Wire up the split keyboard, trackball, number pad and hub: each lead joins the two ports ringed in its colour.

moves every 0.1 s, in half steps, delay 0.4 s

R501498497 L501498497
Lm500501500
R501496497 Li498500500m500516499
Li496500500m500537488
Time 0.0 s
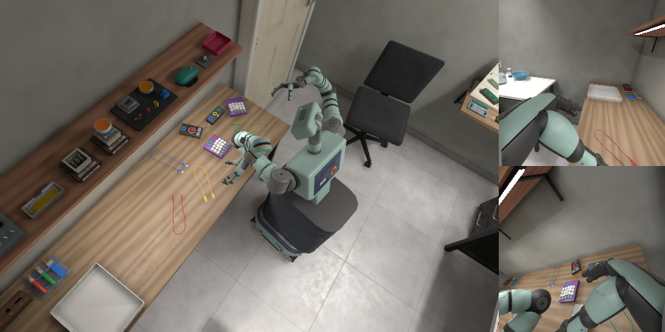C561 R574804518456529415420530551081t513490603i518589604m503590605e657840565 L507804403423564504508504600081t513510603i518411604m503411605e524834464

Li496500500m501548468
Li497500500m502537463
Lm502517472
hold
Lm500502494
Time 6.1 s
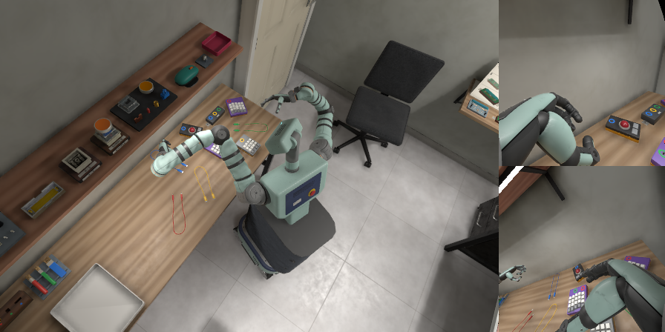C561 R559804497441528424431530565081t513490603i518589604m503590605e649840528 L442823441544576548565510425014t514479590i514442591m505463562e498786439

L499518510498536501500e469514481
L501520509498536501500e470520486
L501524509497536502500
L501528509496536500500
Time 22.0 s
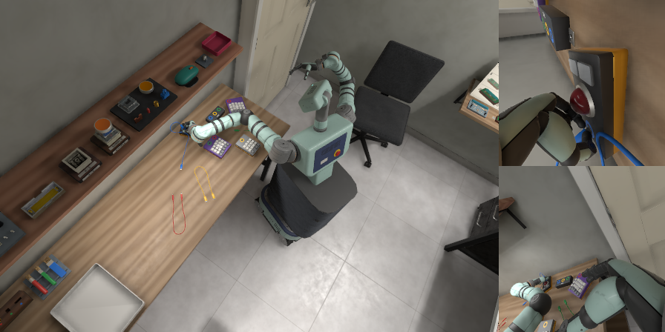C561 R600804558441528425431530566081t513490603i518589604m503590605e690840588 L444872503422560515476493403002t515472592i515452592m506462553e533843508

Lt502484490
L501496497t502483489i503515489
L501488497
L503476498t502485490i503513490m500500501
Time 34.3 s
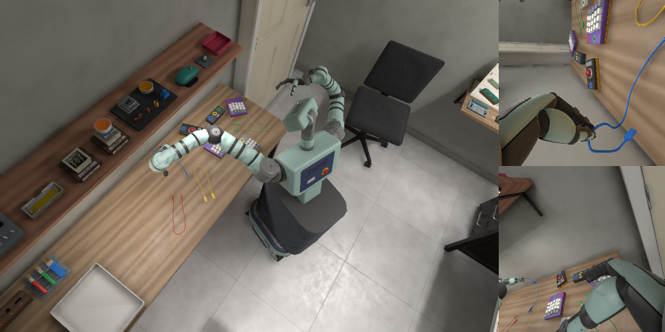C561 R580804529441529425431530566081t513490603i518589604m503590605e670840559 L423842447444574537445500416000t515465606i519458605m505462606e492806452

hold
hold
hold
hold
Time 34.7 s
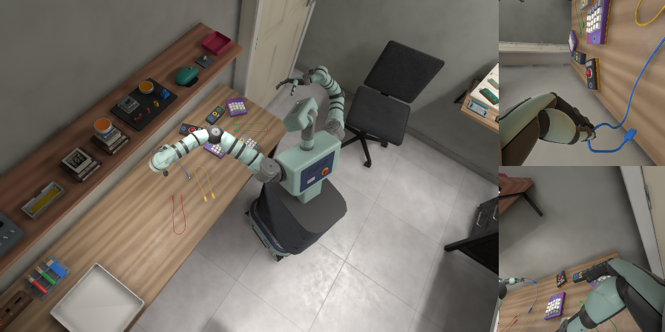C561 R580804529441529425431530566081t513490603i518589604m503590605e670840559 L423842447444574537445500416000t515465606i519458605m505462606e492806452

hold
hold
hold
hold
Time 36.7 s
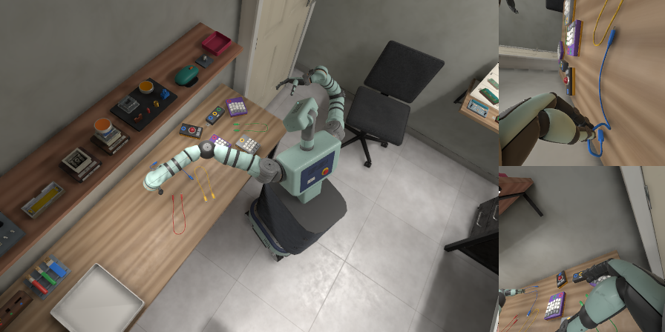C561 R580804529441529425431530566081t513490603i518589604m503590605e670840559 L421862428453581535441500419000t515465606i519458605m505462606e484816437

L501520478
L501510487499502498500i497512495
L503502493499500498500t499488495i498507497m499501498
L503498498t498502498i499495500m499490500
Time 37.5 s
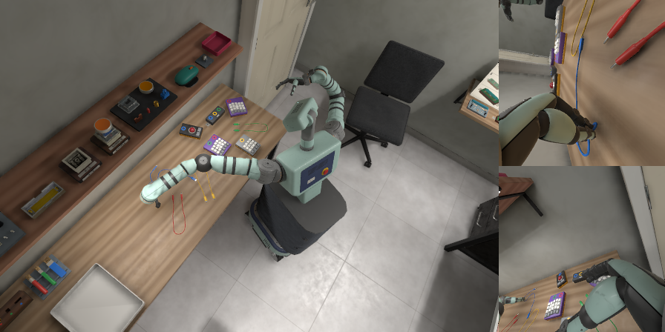C561 R579804529441529425431530566081t513490603i518589604m503590605e670840559 L420874416459585533438500422000t515465605i519459605m505461605e481826424

Lt500501500i500497500
L504492500t500502500i500499500m500497500
L512480493t500507500i500493500m500492500
L517464489t500503500i500498500m500497500
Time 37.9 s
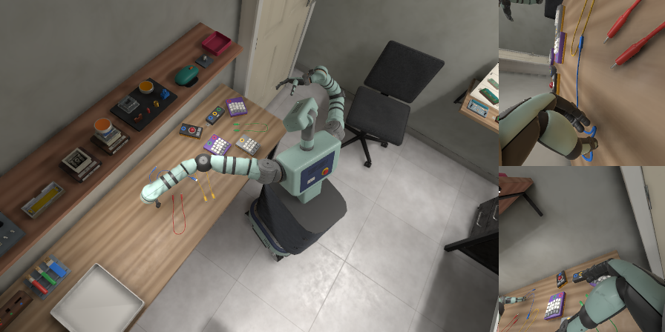C561 R579804529441529425431530566081t513490603i518589604m503590605e670840559 L420874416458585533438500422021t512478604i518444605m503444605e481826424

L518450498t500507500i500494500m500494500
L516442507t500510500i500491500m500491500e508446514
L515440512t500514500i500486500m500486500e512438511
L513440513e510446508
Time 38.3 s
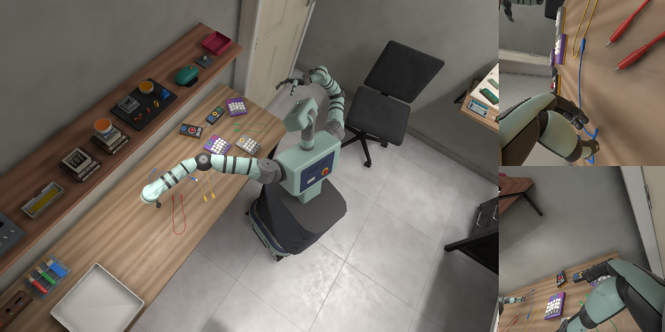C561 R579804529441529425431530566081t513490603i518589604m503590605e670840559 L422872415458585533438500421030t512482604i518439605m503439605e481825424

L511450510e511462510
L509466506e507474507
L505480504
hold
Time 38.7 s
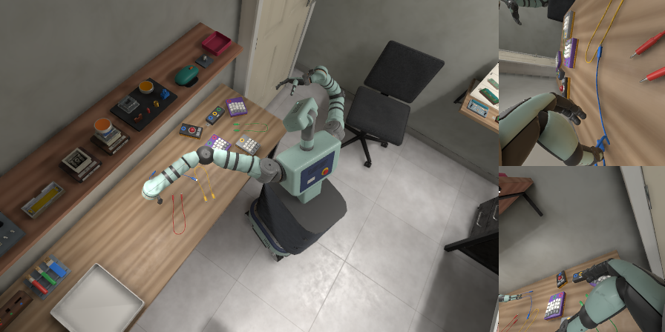C561 R579804529441529425431530566081t513490603i518589604m503590605e670840559 L425860417458585533438500421052t512493604i518428605m503428605e483813427

hold
hold
hold
Lt500501500i499498500m500505499
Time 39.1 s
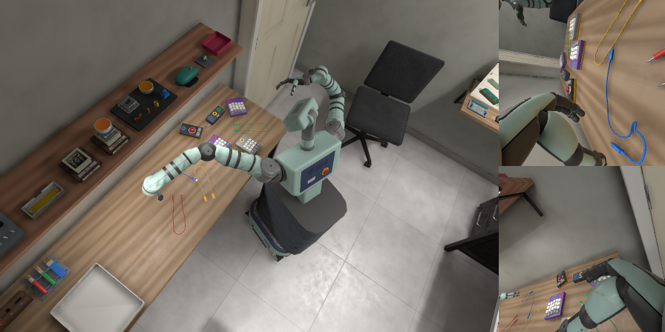C561 R580804529441529425431530566081t513490603i518589604m503590605e670840559 L426854418458585533438500421060t512497604i518425605m503424605e485806428

Lt501506501i498493501m500522492
Lt500510500i496489499m501534477
Lt500511499i496489498m502532464
Lt500508498m501519469
Lm500505481
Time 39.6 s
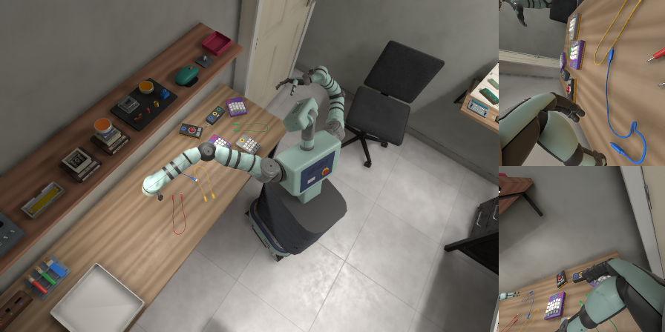C561 R579804529441529425431530566081t513490603i518589604m503590605e670840559 L426854418458585533438500422060t512497604i517424605m503425605e485806428

Lm501502491
Lm501501495
hold
L504496500t500494502i500507502
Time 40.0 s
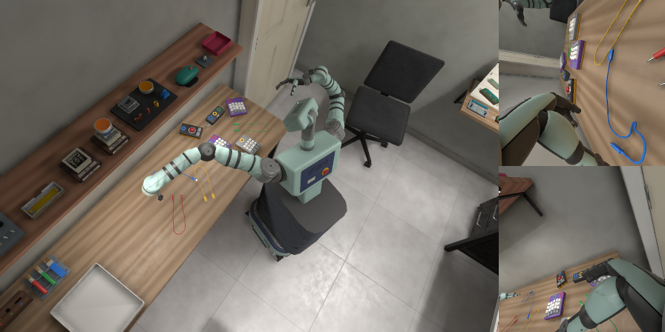C561 R579804529441529425431530566081t513490603i518589604m503590605e670840559 L426854418458585533438500422059t512508604i513412604m504462572e485806428

L511488503497500495500t500490499i500512496
L518478505493498488500t500485493i500516490
L527472509487496480500t500486488i500513486e511474514
L532470510483496473500t500489488i500510490e515472517
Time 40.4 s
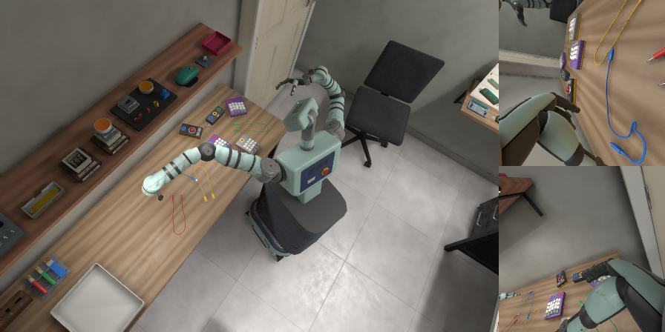C561 R579804529441529425431530566081t513490603i518589604m503590605e670840559 L426854418458585533438500422060t513510603i513411604m505464563e485806428

L532474513482494471500t501489492i501510495e514474515
L529480512482494471500t501489496i501510499e513476509
L528484511482496471500t501491499i501505500
L526486512482496471500t500497499i500504500
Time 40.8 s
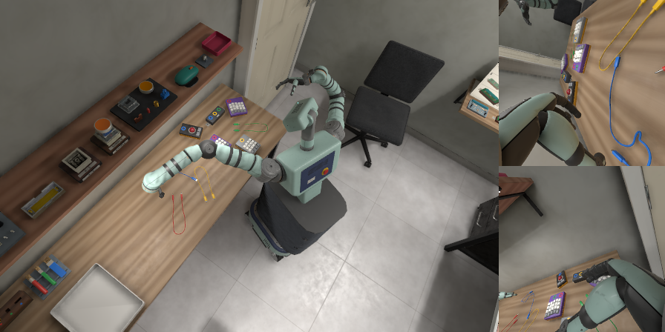C561 R579804529441529425431530566081t513490603i518589604m503590605e670840559 L429851419466590528439501421036t513495598i513429596m506464562e486802430

L526492512482496471500
L526496512482496471500t500501500i500502500
L525498510482494471500t500499500
L525502510482494471500t501497500
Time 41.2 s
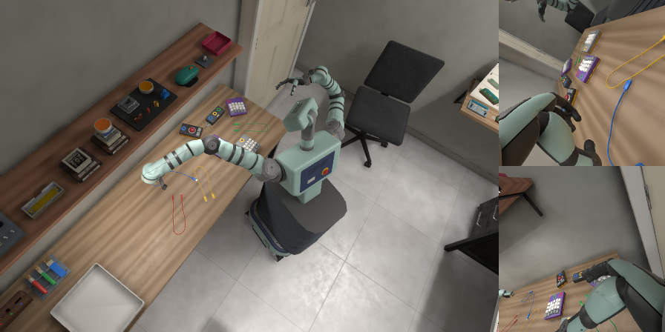C561 R580804529441529425431530566081t513490603i518589604m503590605e670840559 L436847421486598513443503418019t514483591i514439591m506464562e489797432

L524508508482496471500t500499500i500503500
L524512508482496471500t500499500i500501500
L524518508482494471500t500498500i500502500
L524524508482494471500t500499500i500499500
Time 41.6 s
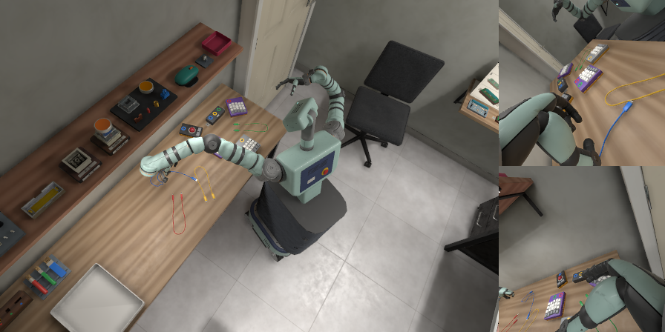C561 R579804529441529425431530566081t513490603i518589604m503590605e670840559 L442847423507600499447503415017t514482590i514441591m506464562e489795433

L524532508482496471500
L524544508482496471500
L521560508484494475500i500499500
L520570506486494478500
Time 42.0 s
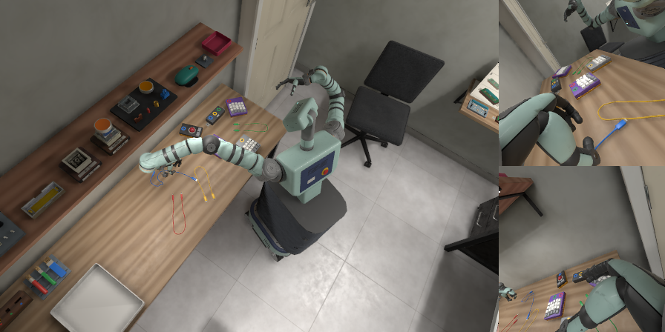C561 R580804529441529425431530566081t513490603i518589604m503590605e670840559 L447850425530594486451502413014t514480590i514443591m506464562e488798432

L515560505492498486500
L508538502
L504516500
L503502498
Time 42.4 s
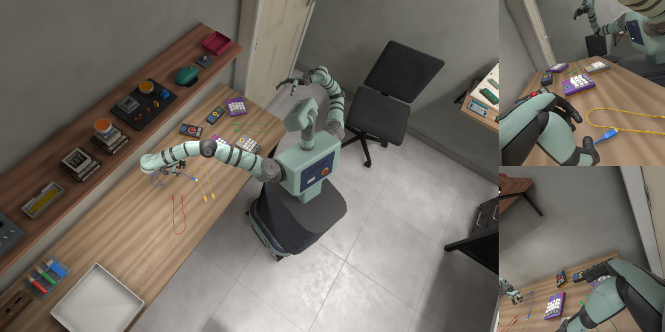C561 R580804529441529425431530566081t513490603i518589604m503590605e670840559 L453860427550583475454500411014t514480590i514442591m506464562e485806432

hold
hold
hold
hold
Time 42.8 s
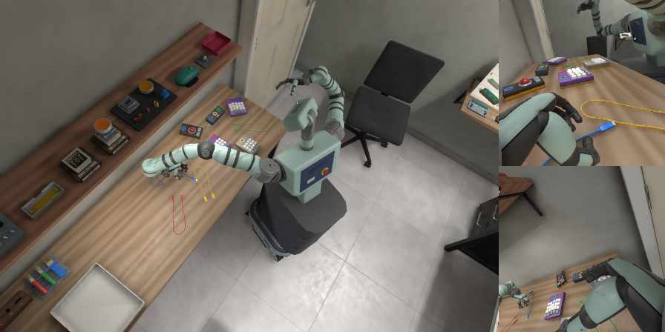C561 R579804529441529425431530566081t513490603i518589604m503590605e670840559 L454870427555578472455500411014t514480590i514442591m506464562e484814434

L504496500
hold
L504496500
hold
L504496500
hold
L509500499i500501500
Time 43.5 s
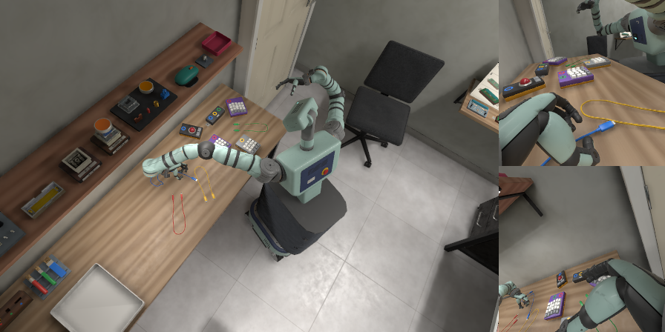C561 R580804529441529425431530566081t513490603i518589604m503590605e670840559 L454870427555579472455500411014t514480590i514442591m506464562e484814434

L522506498t500497499i500503499m500500499
L531512497500498500500t500499500i500501500m499500500
L537516495t500497499i500503499m500500499
L539520494500498500500t500500501i500500501m500500501
L536524494500496500500t500499500i500501500m500499500
L529524494t501496499i501504499m500500498
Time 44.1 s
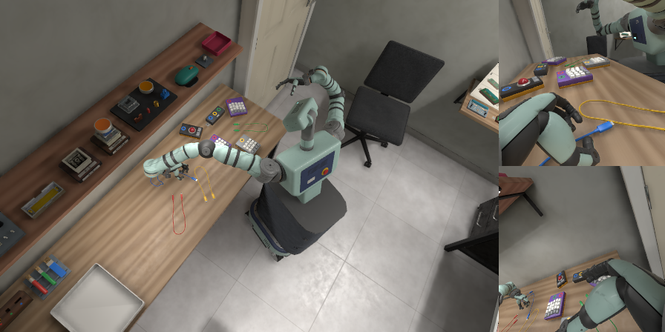C561 R579804529441529425431530566081t513490603i518589604m503590605e670840559 L456871427555579472455500411014t514479590i514443591m506464562e485813437

L517520497t501500500i500500501m500499500
L509512499i500499500m500500501
L504506500
L502502499t500496501i500505500
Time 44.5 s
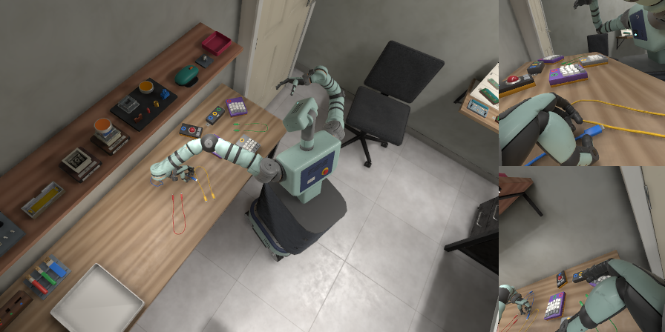C561 R580804529441529425431530566081t513490603i518589604m503590605e670840559 L464877426555579474457500410011t514478590i514444591m505464562e487816446

Li500504501
L502500499499500498500
Li501505500
Lt499498500i500505500
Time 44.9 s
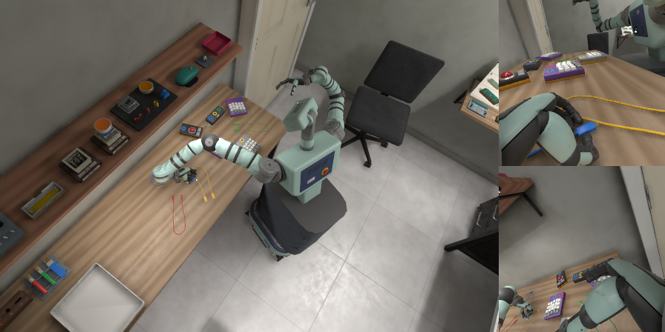C561 R580804529441529425431530566081t513490603i518589604m503590605e670840559 L466880426556579474458500409010t515477590i515445591m505463562e487819448

Li500505500
Lt499502500i500501500
Lt500499498i501504498m500500499
Lt500495497i501507497m500500497
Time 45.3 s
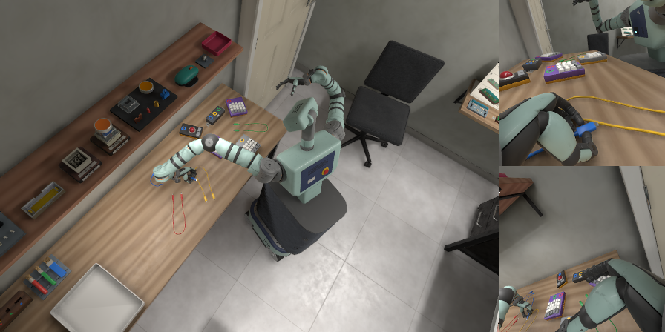C561 R580804529441528425431530566081t513490603i518589604m503590605e670840559 L466880426556578474458500409005t515473591i515448592m505463563e487819448

L501498497t500492496i501509496
L501490497t500493497m500500497
L501482497m500500497
L502472499i501507497
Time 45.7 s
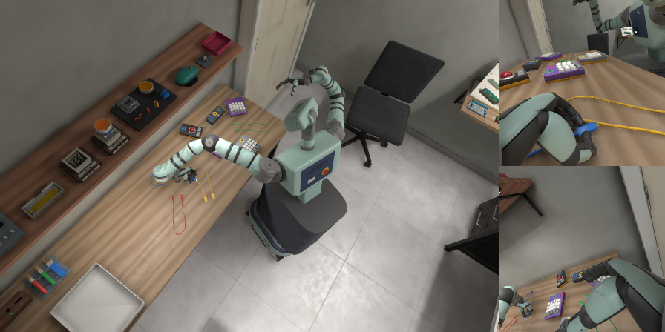C561 R580804529441528425431530566081t513490603i518589604m503590605e670840559 L466880426556578474458500409004t515473591i515450592m505463562e487819448

L503464498t500496499i501504498m500500497
L504458500t500497499
L503462501m500500497e504466491
L502478499m500499498e500478488
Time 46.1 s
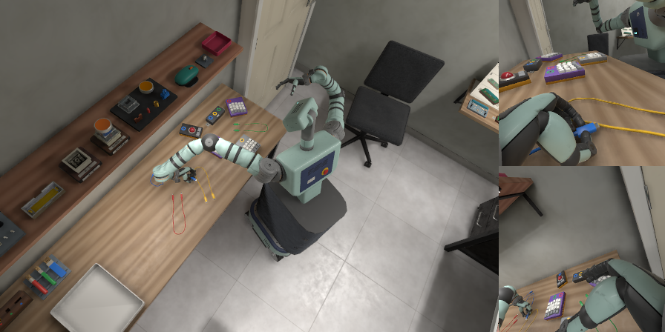C561 R579804529441529425431530566081t513490603i518589604m503590605e670840559 L466879426556578474458500409003t515473590i515452592m505463559e487818448

hold
hold
hold
hold
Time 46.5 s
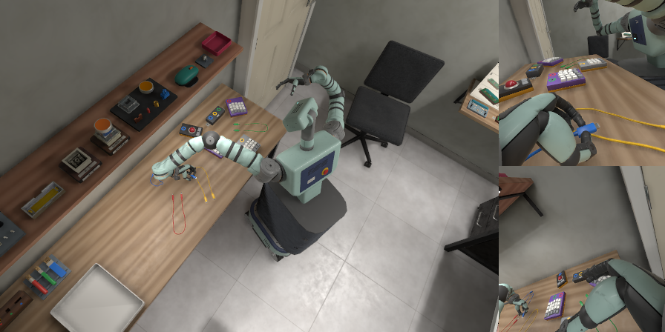C561 R580804529441528425431530566081t513490603i518589604m503590605e670840559 L466871426556578474458500409003t515473590i516452592m505463556e488811447

Lt501496498m500500501
Lt501493497i501506496e499492491
Lt501492497i501507496m500500499e498474475
Li501508496e495470465
Le497470464
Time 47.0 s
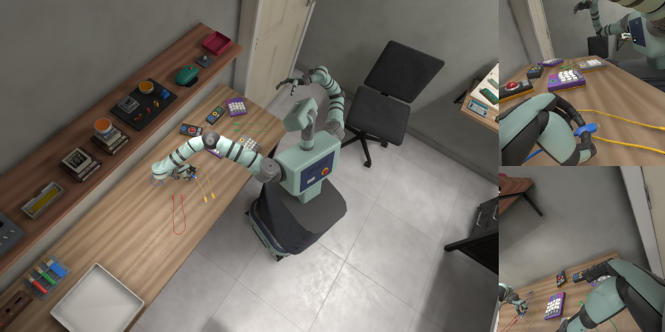C561 R580804529441529425431530566081t513490603i518589604m503590605e670840559 L466870426556578473458500409003t515473590i516452592m505462554e488810446

L503494501m500500499e498470459
L500480504e502470466
L499460513
L495442529504498510500
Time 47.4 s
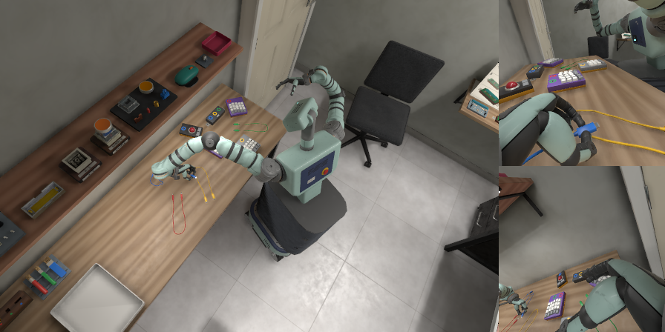C561 R580804529441529425431530566081t513490603i518589604m503590605e670840559 L466871426556578473458500409003t515473590i515452592m505462554e488805442

L493430545508496524500
L492436552510496531500
L491448553511496533500
L489460554513494532500
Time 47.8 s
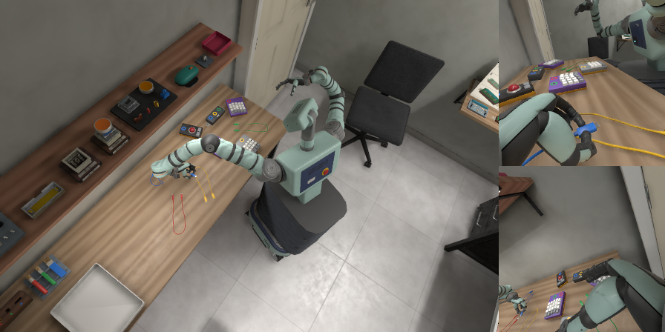C561 R580804529441529425431530566081t513490603i518589604m503590605e670840559 L466867427556578473458500409003t515473590i515452592m505462553e489798435

L489468554512494530500
L489474554511494533500
L491480553511494533500
L491482553511494533500e536482534
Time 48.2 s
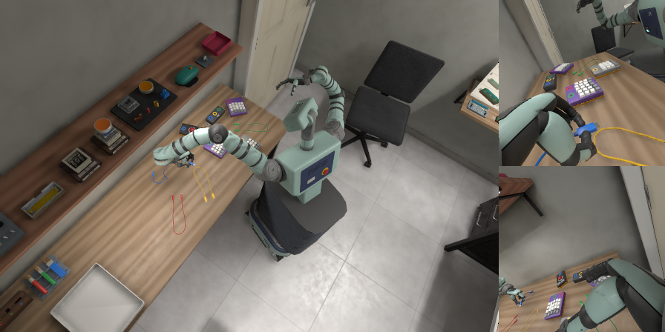C561 R580804529441528425431530566081t513490603i518589604m503590605e670840559 L462854439539590481461497408003t515473590i515452592m505462553e497786442

L489486554511494533500
L489488554513496532500
L489492554513496532500
L489496554511494533500
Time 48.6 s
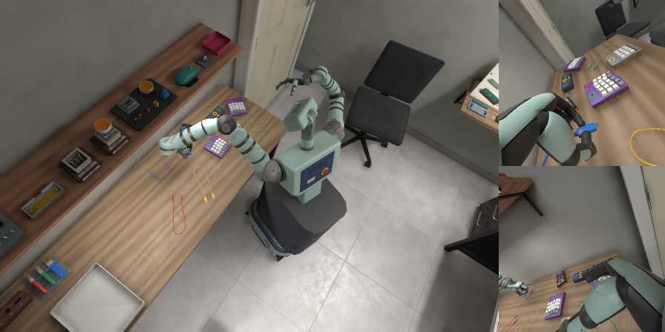C561 R580804529441529425431530566081t513490603i518589604m503590605e670840559 L459849451516598490466496406003t515473590i515452592m505462553e506780450

L490498551511494533500
L490500551511494533500
L489502554511494533500
L489506554512496535500
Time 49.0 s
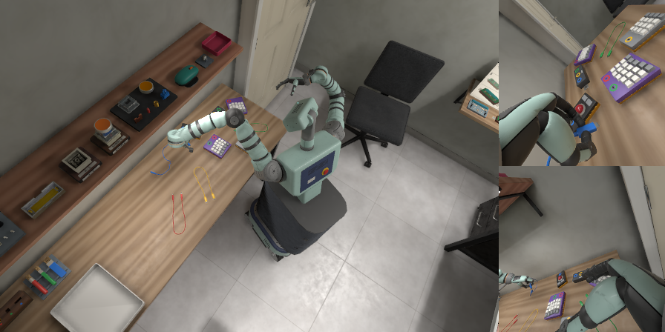C561 R580804529441529425431530566081t513490603i518589604m503590605e670840559 L455847464491600499470497405003t515473590i515452592m505462553e515777458

L488508552512496535500
L488512552513494532500t501490495i502509495
L490516551513494532500t501488494i502511494
L490520551511494533500t501487493i503512492
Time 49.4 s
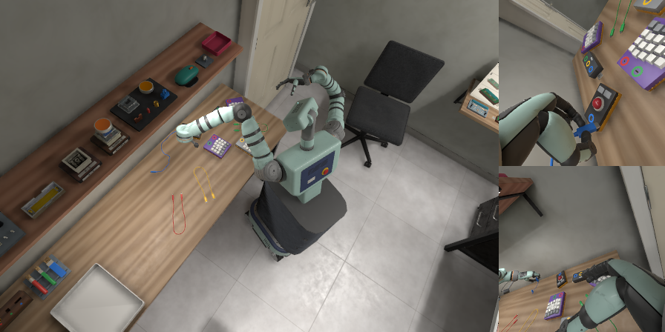C561 R580804529441529425431530566081t513490603i518589604m503590605e670840559 L452848476467594506475498403003t515473590i515452592m505462553e523778467

L488524552511496533500t501485492i502514491e523558547
L489532550511496533500t502484491i503515490e514554538
L490538544512496530500t502483490i504516489e504536521
L493536530508496521500e493528511
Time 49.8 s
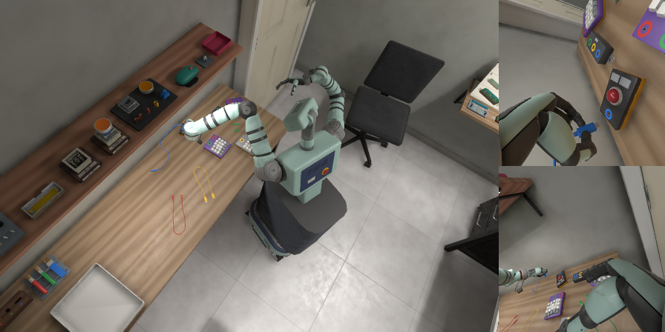C561 R580804529441528425431530566081t513490603i518589604m503590605e670840559 L448850489444582513479501402003t515472590i516452592m505462553e529783475

L496530519504498510500
L498518508t501486493i503513492m500500499
Lt501491495i502509495
Lt501492496i502508496
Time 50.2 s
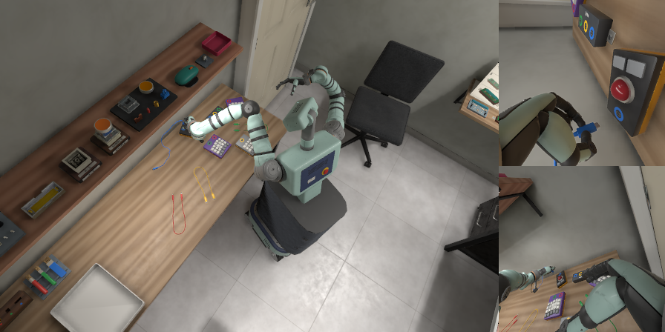C561 R580804529441528425431530566081t513490603i518589604m503590605e670840559 L445857500425565516482504402003t515472590i515452592m505462553e533793482

hold
Lt500492496
hold
hold
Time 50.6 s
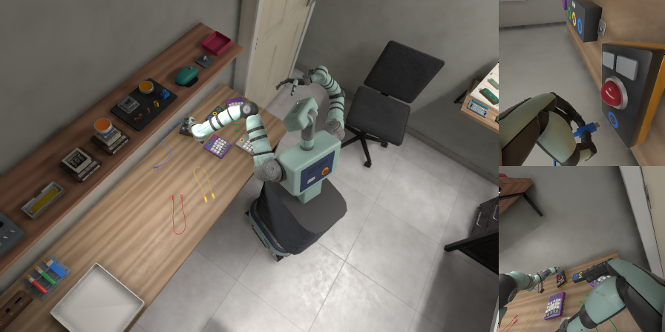C561 R580804529441528425431530566081t513490603i518589604m503590605e670840559 L444862503423561516483505402003t515472591i515452592m505462552e533796484

L498498497
hold
hold
hold
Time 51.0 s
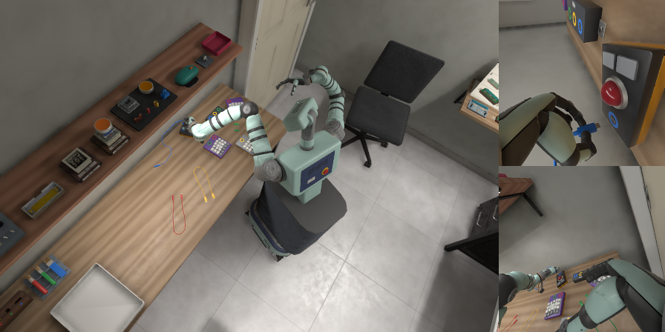C561 R580804529441528425431530566081t513490603i518589604m503590605e670840559 L444862503423561517483505402003t515472590i517452592m505462552e532796484

hold
hold
hold
hold
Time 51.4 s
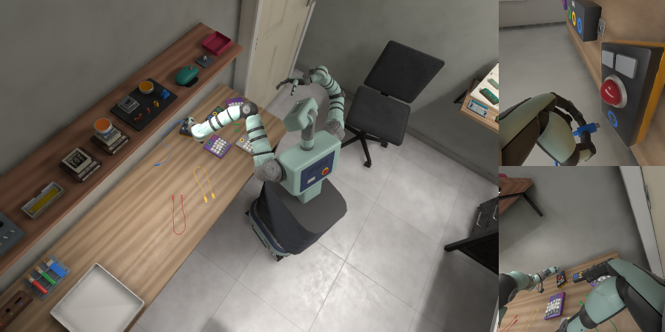C561 R580804529441528425431530566081t513490603i518589604m503590605e670840559 L443862503423561517483505402002t514472590i517452592m505462552e532796484

hold
L498508501508500502500e489520505
L497518502515502502500t502492496e484536508
L497520502512502500500e488538510
